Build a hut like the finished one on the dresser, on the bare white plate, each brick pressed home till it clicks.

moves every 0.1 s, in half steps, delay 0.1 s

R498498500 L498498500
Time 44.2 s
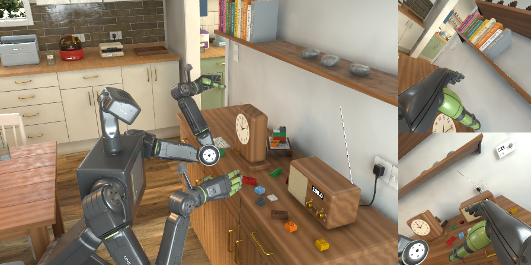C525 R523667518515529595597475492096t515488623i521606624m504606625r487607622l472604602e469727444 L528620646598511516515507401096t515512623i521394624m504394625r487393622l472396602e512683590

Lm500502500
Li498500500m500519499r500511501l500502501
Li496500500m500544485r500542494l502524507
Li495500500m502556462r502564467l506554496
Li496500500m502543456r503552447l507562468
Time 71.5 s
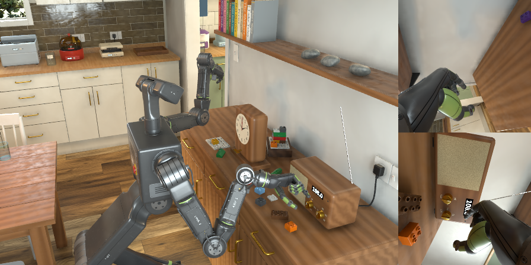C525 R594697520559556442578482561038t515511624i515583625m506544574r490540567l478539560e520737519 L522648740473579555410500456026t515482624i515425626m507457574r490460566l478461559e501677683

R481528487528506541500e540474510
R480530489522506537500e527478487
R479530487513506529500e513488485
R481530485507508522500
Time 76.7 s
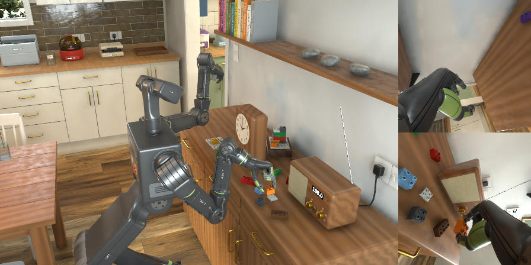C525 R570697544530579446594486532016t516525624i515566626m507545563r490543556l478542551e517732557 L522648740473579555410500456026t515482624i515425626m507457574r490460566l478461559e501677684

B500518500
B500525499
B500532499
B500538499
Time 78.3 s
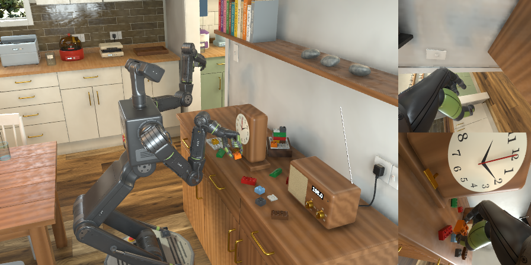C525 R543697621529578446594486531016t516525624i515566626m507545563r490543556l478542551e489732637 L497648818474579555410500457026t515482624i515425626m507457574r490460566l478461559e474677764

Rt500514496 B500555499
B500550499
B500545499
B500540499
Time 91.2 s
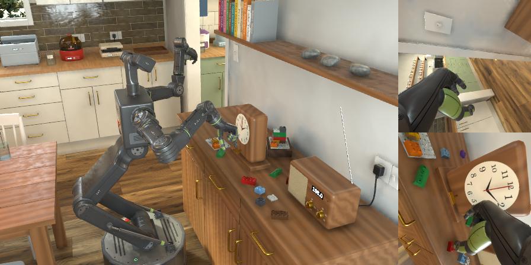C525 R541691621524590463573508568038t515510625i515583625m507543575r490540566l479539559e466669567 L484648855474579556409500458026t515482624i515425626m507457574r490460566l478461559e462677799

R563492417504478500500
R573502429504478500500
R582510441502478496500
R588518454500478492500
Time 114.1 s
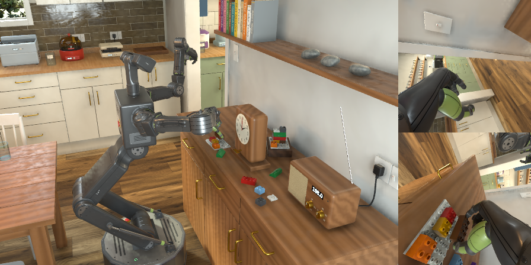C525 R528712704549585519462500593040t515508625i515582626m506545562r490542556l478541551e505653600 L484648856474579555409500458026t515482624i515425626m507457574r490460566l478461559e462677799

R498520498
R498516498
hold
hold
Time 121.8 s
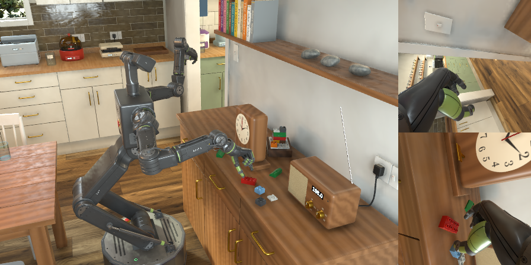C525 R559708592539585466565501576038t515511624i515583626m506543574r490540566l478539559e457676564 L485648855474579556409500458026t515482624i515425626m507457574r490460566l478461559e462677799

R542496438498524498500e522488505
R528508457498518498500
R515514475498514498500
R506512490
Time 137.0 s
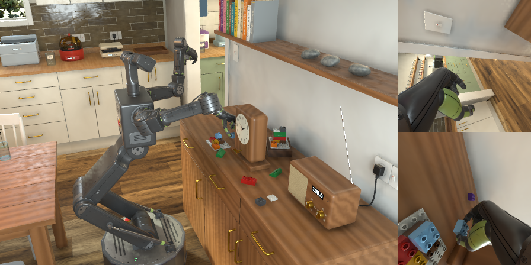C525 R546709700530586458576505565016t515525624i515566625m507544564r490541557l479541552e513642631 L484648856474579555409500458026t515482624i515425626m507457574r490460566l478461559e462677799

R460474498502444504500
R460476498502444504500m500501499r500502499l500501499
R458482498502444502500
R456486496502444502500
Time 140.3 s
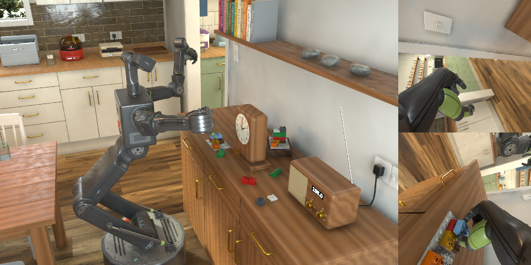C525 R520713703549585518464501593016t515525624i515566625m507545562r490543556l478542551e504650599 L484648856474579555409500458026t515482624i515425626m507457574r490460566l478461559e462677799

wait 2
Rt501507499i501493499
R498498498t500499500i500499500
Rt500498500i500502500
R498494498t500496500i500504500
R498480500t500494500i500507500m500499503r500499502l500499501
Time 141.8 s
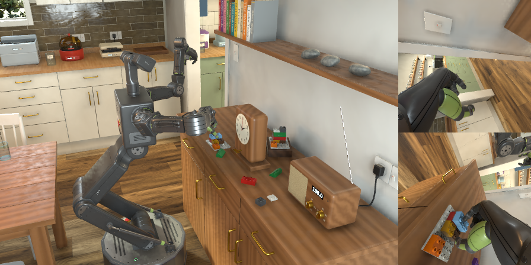C525 R522709696550585518464501593026t515518624i515575625m506543574r490540566l478539559e499650593 L484648856474579556409500458026t515482624i515425626m507457574r490460566l478461559e462677799

R498524494
R500530490496502500500
R500534490
R500534490492502502500i502500501
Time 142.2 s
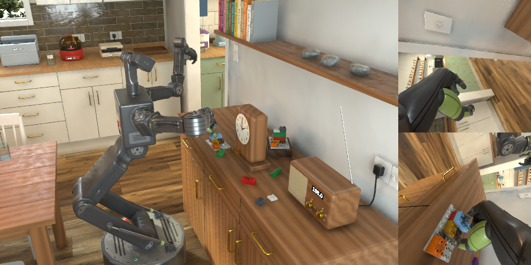C525 R522710696551584519465500594026t515518624i514576625m506543574r490540566l478540559e499651592 L484648856474579555409500458026t515482624i515425626m507457574r490460566l478461559e462677799

R500528492
R500500500492498504500i503499501
R498472506496496506500i503498501
R498468508
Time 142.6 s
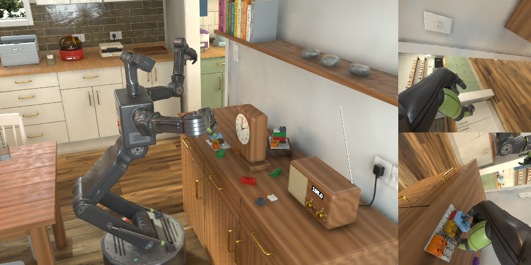C525 R522708696549585519464500593026t515518624i516576626m506543574r490540566l478540559e499650592 L485648856474579555409500458026t515482624i515425626m507457574r490460566l478461559e462677799

R496480504i499499500
Ri499500500
hold
R500498496500502500500t500494500i499506500
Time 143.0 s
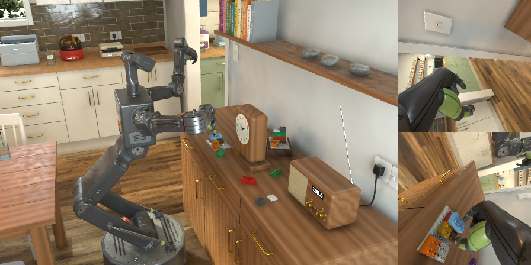C525 R522706697549585518464501593026t515518624i515575626m506543574r490540566l478540559e499649593 L484648856474579555409500458026t515482624i515425626m507457574r490460566l478461559e462677799

R502488490500512502500t500482500i499518500
R505476478500522504500t501479500i500521500e483486487
R510470452502534506500t500484500
R517472425504546510500
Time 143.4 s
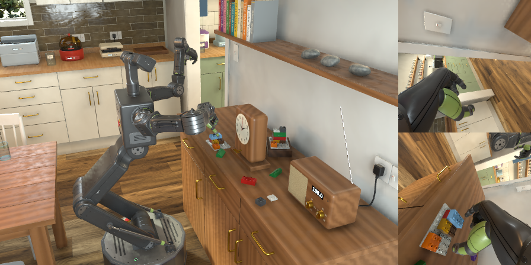C525 R523702691548587511479499598056t515499625i515595626m506543574r490540566l478540559e495648589 L484648856474579555409500458026t515482624i515425626m507457574r490460566l478461559e462677799

R522476405506554510500
R524480397508558510500
R522480399508558510500
R522480403508560510500
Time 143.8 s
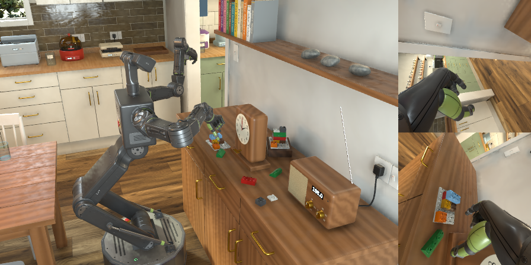C525 R528697669543590497522492597059t515497625i515597626m506543574r490540566l478540559e480657574 L484648855474579556409500458026t515482624i515425626m507457574r490460566l478461559e462677799

R520482405508560510500
R520482409508560508500
R520488409508560508500
R520492409510560508500
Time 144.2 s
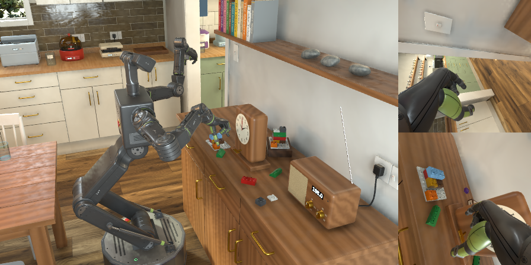C525 R533694648533594487563488577059t514497625i515597626m506543574r490540566l478540559e469666568 L484648856474579555409500458026t515482624i515425626m507457574r490460566l478461559e462677799

R522498407510560510500
R526506407508560510500
R530512407508558510500
R536516408508558510500e490516498
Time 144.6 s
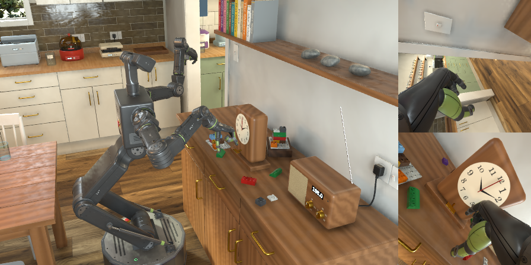C525 R538696627519597484591489540059t515497625i515597626m506543574r490540566l478540559e463672566 L484648855474579556409500458026t515482624i515425626m507457574r490460566l478461559e462677799

R544520412508560510500
R551522414508560510500
R555524422506556510500
R557526432504552508500
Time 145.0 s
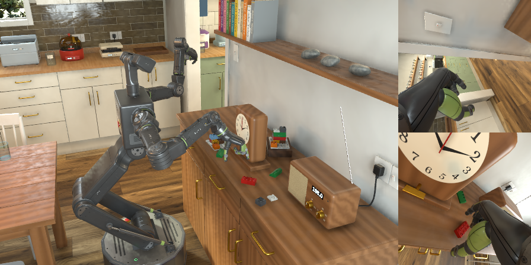C525 R548701608504599486600496496059t515497625i515597626m506543574r490540566l478540559e465671566 L484648855474579556409500458026t515482624i515425626m507457574r490460566l478461559e462677799

R552526444504546506500
R542528456504540504500
R527528473502530502500e523480513
R515526485500520500500e516486507
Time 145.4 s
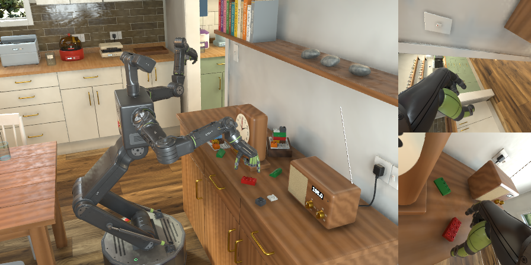C525 R557708598496599490594501466059t515497625i515597626m506543574r490540566l478540559e472666569 L485648855474579556409500458026t515482624i515425626m507457574r490460566l478461559e462677799

R506516494500510498500e508494506
Re502500502
hold
R498496502500500500500
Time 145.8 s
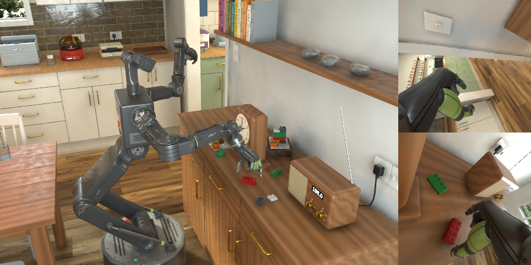C525 R558710597496599490592500461059t515497625i515597626m506543574r490540566l478540559e473666569 L484648855474579556409500458026t515482624i515425626m507457574r490460566l478461559e462677799

R498500502t501504500i500496500
R498508504
R496518506
R496526506t500503500i500497500
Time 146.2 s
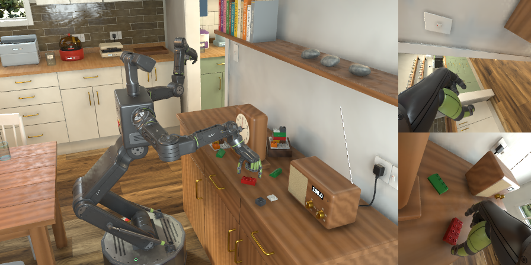C525 R558713598496599490592500461053t515500625i515593626m506543574r490540566l478540559e473666570 L484648855474579556409500458026t515482624i515425626m507457574r490460566l478461559e462677799

R496528504t500504500i500497500
R498522502i500497500
R498514502t500504500i500497500
R498506502t500504500i500497500
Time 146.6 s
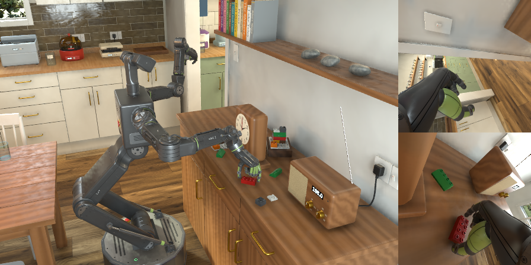C525 R558718598496599490592500461047t515504625i515589626m506543574r490540566l478540559e473666570 L484648855474579556409500458026t515482624i515425626m507457574r490460566l478461559e462677799

R498502500i500497500
R498500500t500503500i500497500
R498500500t500503500i500497500
R498500500t500503500i500496500
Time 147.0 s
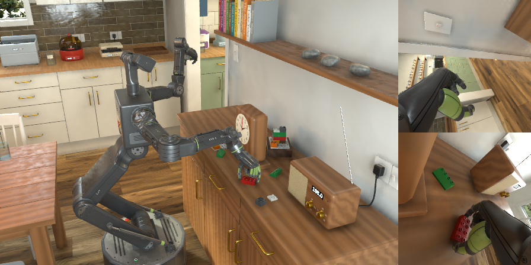C525 R558719598496599490592500461042t515508625i515586626m506543574r490540566l478540559e473666570 L484648855474579556409500458026t515482624i515425626m507457574r490460566l478461559e462677799

R498500500t500503500
Rt500501500i500499500
R498500500t500506500i500494500m500500499r500500498l501500499
Rt501512499i501488499m500500497r500500497l501500497
Rt501514499i501486499
Rt501515499i501485499m500500497r500500497
Rt501516499m500500497r500500497l501500498
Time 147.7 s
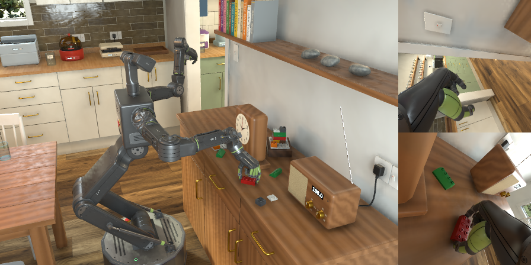C525 R558719598496599490592500461039t515510624i515583626m506544571r490540563l479540557e473666570 L484648855474579556409500458026t515482624i515425626m507457574r490460566l478461559e462677799

Rm500500497l501501498
Rm500500497r500500497l500500498
R494490504500498500500m500500497r500500497l500500498
R490476508500494500500
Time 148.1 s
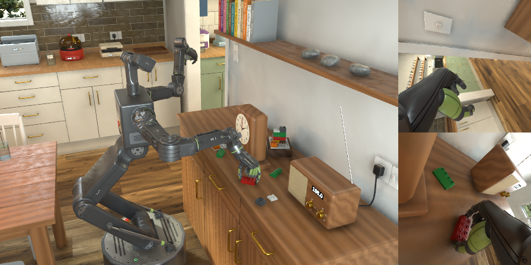C525 R558719598496599490592500462039t515510625i515584626m506544567r490540560l479540554e473666570 L484648855474579556409500458026t515482624i515425626m507457574r490460566l478461559e462677799

R479464523500492500500m500500497r500501497l500501498
R462460544500490500500
R448466560500488502500
R439474573500486502500m500501498r499501499l500501499
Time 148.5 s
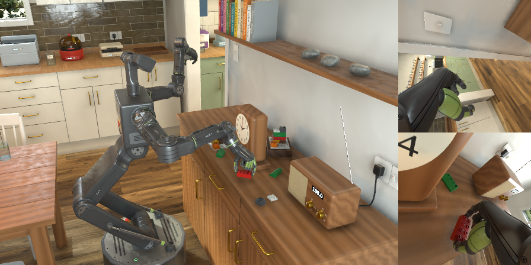C525 R551712607496599490595501469039t515510625i515584626m506544564r490541557l479541552e471667569 L484648855474579556409500458026t515482624i515425626m507457574r490460566l478461559e462677799

R433476579498484502500
R433476581498484502500
R435474583500482502500r500502499
R437472583500482504500
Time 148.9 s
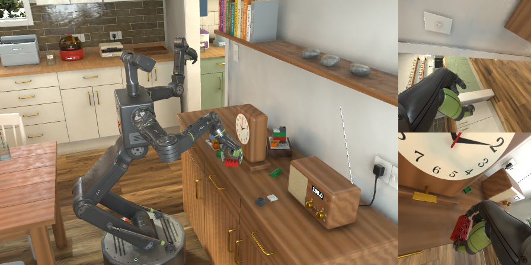C525 R537707625497599488598501481039t515510625i515584626m506545563r490542556l478542551e473665570 L484648855474579556409500458026t515482624i515425626m507457574r490460566l478461559e462677799

R441470584500480502500
R448472588500480502500e545454532
R460478594500478502500e554442542
R474486599500476502500
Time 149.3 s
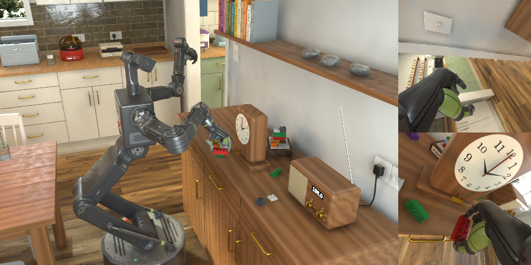C525 R526701644498599487600502497039t515510625i515584626m506545563r490543556l478542551e483656576 L484648855474579556409500458026t515482624i515425626m507457574r490460566l478461559e462677799

R488496603500476502500
R500502602502476500500
R506506602504476498500
R510506602504478498500e553468582
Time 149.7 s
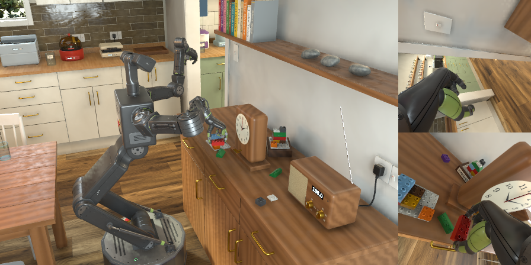C525 R526702667500599487599502515039t515510625i515584626m506545563r490543556l478542551e498646592 L485648856474579556409500458026t515482624i515425626m507457574r490460566l478461559e462677799

R510502600502480498500
R506496596502480498500
R503496586502482498500
R501498572502484498500
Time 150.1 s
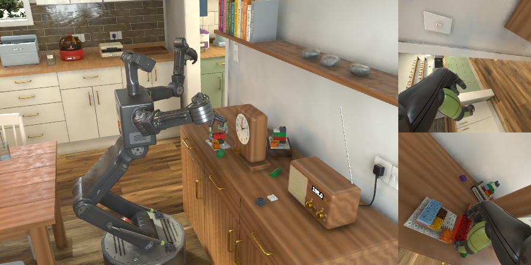C525 R528702688503599488596501530039t515510625i515584626m506545563r490543556l478542551e507641610 L484648856474579555409500458026t515482624i515425626m507457574r490460566l478461559e462677799

R498506550502488498500
R497516528502492500500
R498516510500496500500e506502510
R498508500500498500500
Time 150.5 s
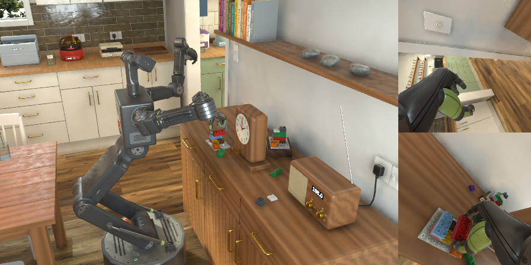C525 R528705696504599488593501536039t515510625i515584626m506545563r490543556l478542551e510642617 L484648856474579555409500458026t515482624i515425626m507457574r490460566l478461559e462677799

hold
hold
hold
R498502498502500500500
R496506500504500500500
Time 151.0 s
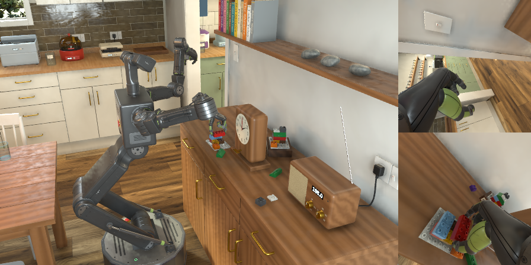C525 R528706697504599489593500536039t515510625i515584626m506545563r490543556l478542551e510642617 L484648856474579555409500458026t515482624i515425626m507457574r490460566l478461559e462677799

R496514498
R498520498
R498520498
R498516498
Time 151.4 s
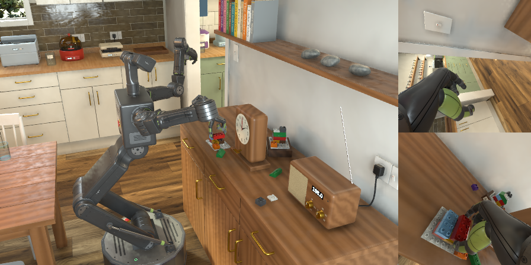C525 R527710697504599490593500536039t515510625i515584626m506545563r490543556l478542551e511644617 L484648856474579555409500458026t515482624i515425626m507457574r490460566l478461559e462677799

R498510498
Rt500515498
hold
hold
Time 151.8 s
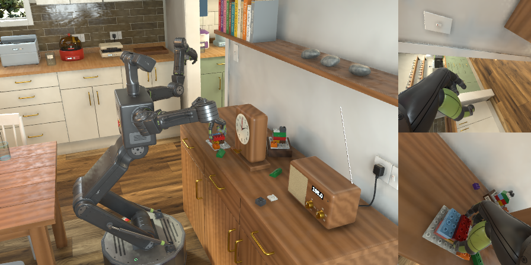C525 R527711697504599490593500536039t515511624i515584626m506545563r490543556l478542551e511645617 L484648856474579555409500458026t515482624i515425626m507457574r490460566l478461559e462677799

R498498500
R498500500502500502500
R498502500
R500502498
R500504498
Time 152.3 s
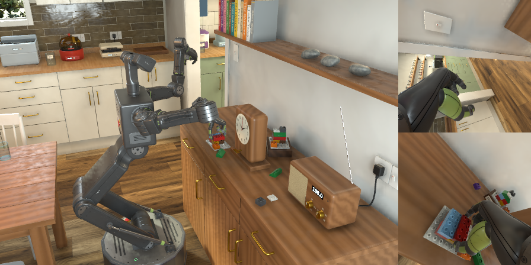C525 R527712697503600491593501536039t515511624i515584626m506545563r490543556l478542551e511646617 L484648856474579555409500458026t515482624i515425626m507457574r490460566l478461559e462677799

R498504498
hold
hold
R498498498
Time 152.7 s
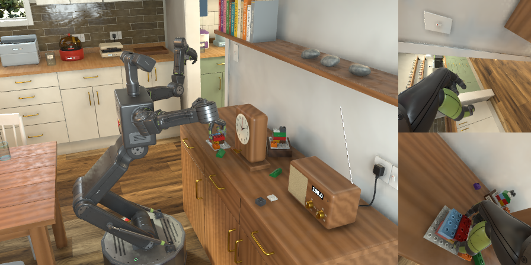C525 R527712697503600491593500536039t514511624i515584626m506545563r490543556l478542551e511646617 L484648856474579555409500458026t515482624i515425626m507457574r490460566l478461559e462677799

R498494500
hold
R498496498500502498500
R498500496
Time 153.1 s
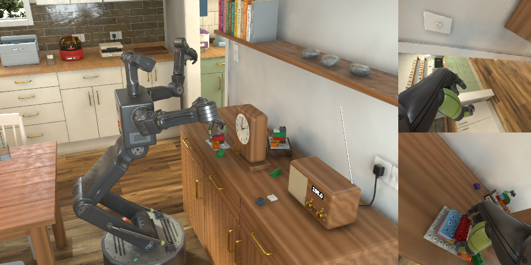C525 R527712697503600491593500536039t514511624i515584626m506545563r490543556l478542551e511646618 L484648856474579555409500458026t515482624i515425626m507457574r490460566l478461559e462677799

R498502498
R498504498
hold
hold
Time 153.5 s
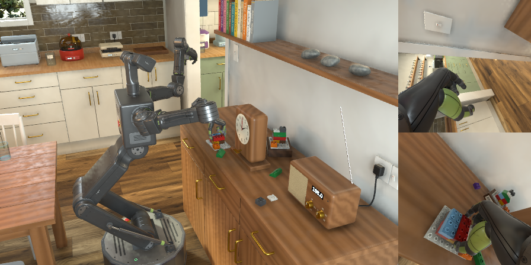C525 R527712697504599491594500535040t515510624i515584625m506545563r490543556l478542551e512646618 L484648856474579555409500458026t515482624i515425626m507457574r490460566l478461559e462677799

Rt502511499i501488499
Rt500504500i500496500
R498498498t500499500i500501500
R498494498t500497500i500503500
R498482498t500495500i500505500
R496470496t500492500i500507500m500499505r500498504l500499501e492480496
R478472489t500494500i500504500m500498507r500499504l501498505
R457480482m500499509r500498507l500499504
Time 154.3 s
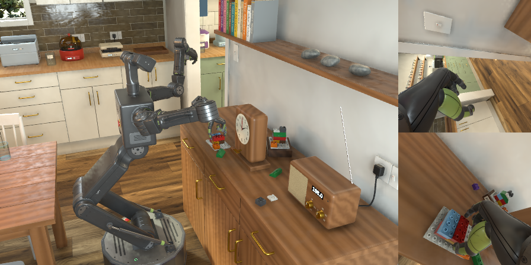C525 R526708697504599491593500536049t514504624i515591626m506544565r490542558l478541552e510643617 L484648856474579555409500458026t515482624i515425626m507457574r490460566l478461559e462677799

R453492478t501500500m500500506l500499503
R459502480500500502500m500501504r500500503l500500502
R478508489496500510500r500500502
R494512496495502518500r500500502l500500502
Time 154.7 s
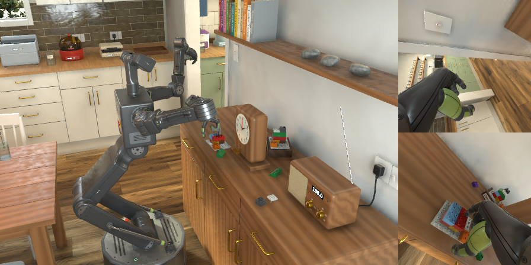C525 R517708693503600491593501536050t515502624i515591626m506543573r490541563l478540556e509643615 L484648856474579555409500458026t515482624i515425626m507457574r490460566l478461559e462677799

R496518498493502520500m500500501r500500502
R492530492491502520500r500500502l500500502
R488542488491502518500e508512504
R485550485491502520500l501500501e508518506
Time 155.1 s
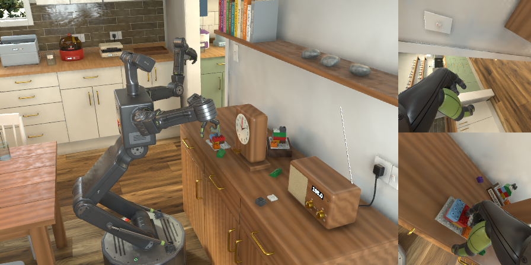C525 R516708693493599488593511534051t515502624i513594625m506544574r490541566l478540558e510643616 L484648856474579555409500458026t515482624i515425626m507457574r490460566l478461559e462677799

R487554483i504496501e508520504
R493548482493500516500i505493502l501499501
R508502498500500502500i506490503
Ri506488503
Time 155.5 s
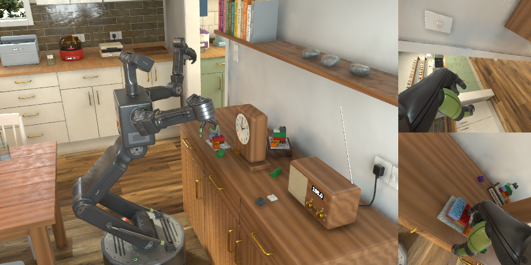C525 R515709693494599489593509535054t515502624i513598623m506544574r490541566l479539559e509643615 L483648856474579555409500458026t515482624i515425626m507457574r490460566l478461559e462677799

Ri504490502
Ri501497501
hold
R494502498498500502500i500498500 L496498498
